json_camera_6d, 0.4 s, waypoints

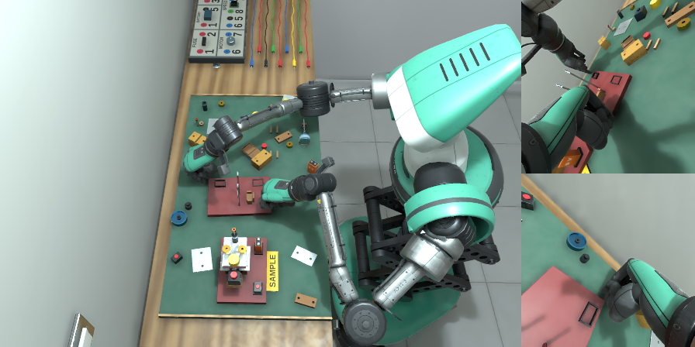R -168 18 1348, 9 53 85, -99 11 3, 0, tips 21 44 80, 17 48 124, 6 43 74, -10 40 66, -22 39 59. L 39 91 1296, -12 64 76, 85 46 -26, 0, tips 21 -44 80, 18 -45 124, 6 -43 75, -10 -40 66, -22 -39 59. Base. Camera 1157, 0 -57 -82
{"right": {"position": [-0.168, 0.018, 1.348], "rotation": [0.079, 0.843, -0.533, -0.993, 0.115, 0.034], "gripper": 0.000, "thumb": [0.021, 0.044, 0.080], "index": [0.017, 0.048, 0.124], "middle": [0.006, 0.043, 0.074], "ring": [-0.010, 0.040, 0.066], "little": [-0.022, 0.039, 0.059]}, "left": {"position": [0.039, 0.091, 1.296], "rotation": [0.514, -0.616, 0.598, 0.850, 0.459, -0.257], "gripper": 0.000, "thumb": [0.021, -0.044, 0.080], "index": [0.018, -0.045, 0.124], "middle": [0.006, -0.043, 0.075], "ring": [-0.010, -0.040, 0.066], "little": [-0.022, -0.039, 0.059]}, "base": [0.000, 0.000, 0.000]}

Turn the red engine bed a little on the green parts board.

{"right": {"position": [-0.162, 0.023, 1.357], "rotation": [0.079, 0.844, -0.531, -0.993, 0.114, 0.034], "gripper": 0.000, "thumb": [0.021, 0.045, 0.080], "index": [0.017, 0.048, 0.125], "middle": [0.006, 0.043, 0.074], "ring": [-0.010, 0.040, 0.066], "little": [-0.022, 0.038, 0.060]}, "left": {"position": [0.033, 0.098, 1.304], "rotation": [0.513, -0.616, 0.598, 0.850, 0.460, -0.256], "gripper": 0.000, "thumb": [0.021, -0.044, 0.080], "index": [0.017, -0.048, 0.124], "middle": [0.006, -0.043, 0.074], "ring": [-0.010, -0.040, 0.066], "little": [-0.022, -0.039, 0.059]}, "base": [0.000, 0.000, 0.000]}
